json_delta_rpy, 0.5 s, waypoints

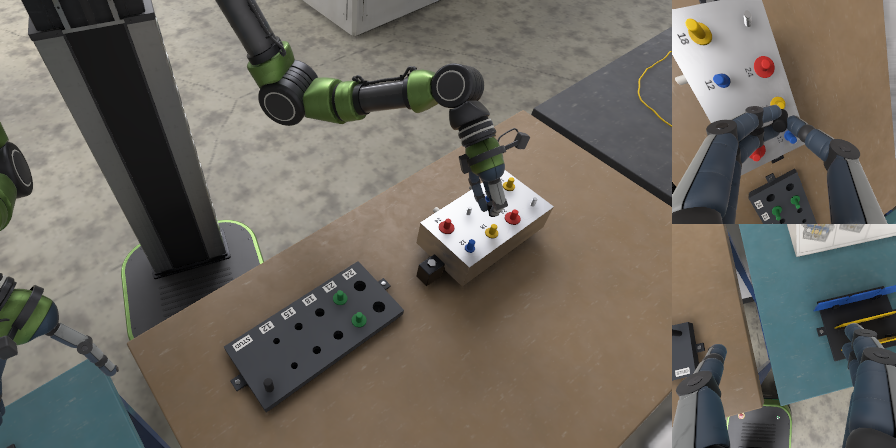R 645 -137 204, 53 2 -85, 14 -99 6, 126, tips 0 -75 146, 12 74 147, -12 74 147. L 537 631 173, 27 24 -93, 96 -13 24, 5, tips 0 11 145, 12 -12 146, -12 -11 146. Base. Camera 1017 153 896, -58 20 -79, 33 94 0

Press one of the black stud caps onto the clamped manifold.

{"right": {"position": {"x": 0.2, "y": 0.2, "z": -0.1}, "index": {"index_x": 0.0, "index_y": -0.1, "index_z": 0.0}}, "left": {"position": {"x": -19.3, "y": 119.7, "z": -3.1}, "rotation": {"roll": -13.1, "pitch": 14.7, "yaw": 4.7}, "grip": 0.00, "thumb": {"thumb_x": 0.0, "thumb_y": -5.7, "thumb_z": -2.0}, "index": {"index_x": 0.0, "index_y": 4.7, "index_z": -1.7}, "middle": {"middle_x": 0.0, "middle_y": 3.3, "middle_z": -2.0}}}
